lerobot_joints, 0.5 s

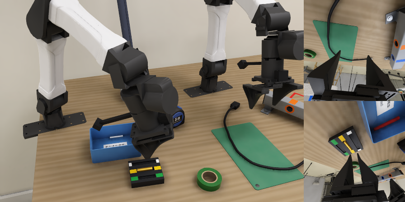R joints 31 16 99 49 76 -31, 371 -94 65, 12 34 -93, -90 44 5, 17. L joints 0 -6 115 52 88 -10, 343 300 100, 32 -4 -94, 18 98 2, 75. Camera 851 -280 555, -78 32 -54, 39 92 0
{"right_j1.pos": 30.7, "right_j2.pos": 15.9, "right_j3.pos": 99.0, "right_j4.pos": 48.7, "right_j5.pos": 76.4, "right_j6.pos": -30.5, "right_grip.pos": 23, "left_j1.pos": 0.1, "left_j2.pos": -5.8, "left_j3.pos": 114.7, "left_j4.pos": 52.1, "left_j5.pos": 87.6, "left_j6.pos": -10.0, "left_grip.pos": 100}

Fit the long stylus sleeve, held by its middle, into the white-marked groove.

{"right_j1.pos": 29.6, "right_j2.pos": 8.4, "right_j3.pos": 105.9, "right_j4.pos": 45.1, "right_j5.pos": 75.8, "right_j6.pos": -10.5, "right_grip.pos": 13, "left_j1.pos": 0.1, "left_j2.pos": -5.8, "left_j3.pos": 114.7, "left_j4.pos": 52.1, "left_j5.pos": 87.6, "left_j6.pos": -10.0, "left_grip.pos": 100}
